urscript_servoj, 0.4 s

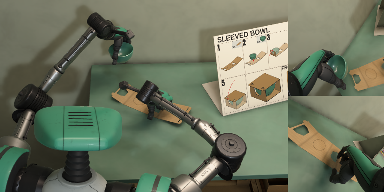R joints 110 38 -83 103 54 -88 78, 632 -105 12, 1 1 -100, 97 -25 1, 23, tips 17 20 107, 17 73 108, 6 44 74, -10 41 64, -22 39 59. L joints 112 11 -48 60 47 -90 25, 735 53 187, 6 -2 -100, -98 19 -6, 91, tips 15 9 124, 21 -99 125, 4 -96 126, -12 -92 121, -28 -93 108. Torso joints 83. Base. Camera -505 -328 1176, 71 17 -68, 24 -97 1
servoj([1.9201, 0.6651, -1.4506, 1.8015, 0.9396, -1.5387, 1.3625]) # right
rq_move(193) # right
set_thumb([0.017, 0.020, 0.107]) # right
set_index([0.017, 0.073, 0.108]) # right
set_middle([0.006, 0.044, 0.074]) # right
set_ring([-0.010, 0.041, 0.064]) # right
set_little([-0.022, 0.039, 0.059]) # right
servoj([1.9466, 0.1853, -0.8362, 1.0549, 0.8154, -1.5671, 0.4380]) # left
rq_move(12) # left
set_thumb([0.015, 0.009, 0.124]) # left
set_index([0.021, -0.099, 0.125]) # left
set_middle([0.004, -0.096, 0.126]) # left
set_ring([-0.012, -0.092, 0.121]) # left
set_little([-0.028, -0.093, 0.108]) # left
set_torso([0.083])
set_base([0.000, 0.000, 0.0000])

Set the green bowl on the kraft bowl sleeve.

servoj([1.9602, 0.6528, -1.4073, 1.7845, 0.9851, -1.5882, 1.3268]) # right
rq_move(195) # right
set_thumb([0.016, 0.020, 0.107]) # right
set_ring([-0.010, 0.041, 0.065]) # right
set_little([-0.021, 0.039, 0.059]) # right
rq_move(52) # left
set_thumb([0.015, -0.004, 0.127]) # left
set_index([0.021, -0.088, 0.127]) # left
set_middle([0.004, -0.093, 0.126]) # left
set_ring([-0.012, -0.092, 0.122]) # left
